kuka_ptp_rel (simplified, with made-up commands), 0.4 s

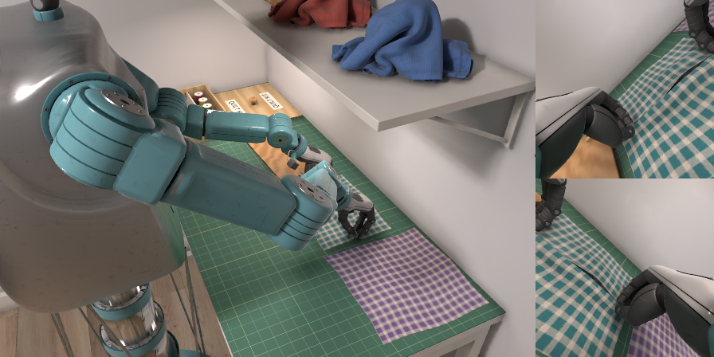R joints 54 13 -86 58 18 -53 80, 554 -97 813, 0 0 -100, 99 -13 0, 2, tips 16 40 122, 20 56 123, 4 58 124. L joints 38 1 -34 49 6 -44 24, 581 101 814, 0 0 -100, -99 13 0, 2, tips 16 -40 122, 21 -55 123, 4 -59 124. Torso joints 421. Base. Camera -2 -729 1587, 37 72 -59, 87 -48 -4

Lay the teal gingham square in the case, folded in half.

R: PTP_REL {A1 0.09, A2 -0.05, A3 0.05, A4 -0.11, A5 0.12, A6 0.01, A7 -0.15}
R: GRIP(5.5)
R: SET_thumb({thumb_x -1.1, thumb_y -7.9, thumb_z 3.7})
R: SET_index({index_x 0.1, index_y 3.1, index_z 2.5})
R: SET_middle({middle_x 0.0, middle_y 0.3, middle_z 1.2})
L: PTP_REL {A1 -0.09, A2 0.10, A3 0.01, A4 0.31, A5 0.04, A6 -0.18, A7 -0.02}
L: GRIP(7.2)
L: SET_thumb({thumb_x -1.2, thumb_y 8.4, thumb_z 3.2})
L: SET_index({index_x 0.1, index_y -4.1, index_z 2.8})
L: SET_middle({middle_x -0.1, middle_y -1.4, middle_z 1.3})
